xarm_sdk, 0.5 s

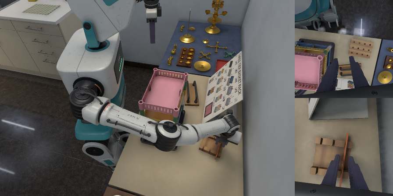R 632 -165 55, 12 21 -97, 89 -45 1, 23. L 290 220 442, 0 0 -100, 0 100 0, 30. Base. Camera 316 -692 969, -6 68 -73, 100 3 -5
right.set_servo_cartesian([631.7, -165.1, 54.5, 179.6, -14.1, 63.2])
right.set_gripper_position(155)
left.set_servo_cartesian([289.5, 220.1, 442.3, -180.0, -0.1, 179.8])
left.set_gripper_position(199)
base.move(0.0, 0.0, 0.0)

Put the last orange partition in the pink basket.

right.set_servo_cartesian([632.3, -164.7, 32.5, 179.5, -14.1, 63.2])
left.set_servo_cartesian([289.4, 220.1, 442.4, -180.0, 0.0, 179.8])
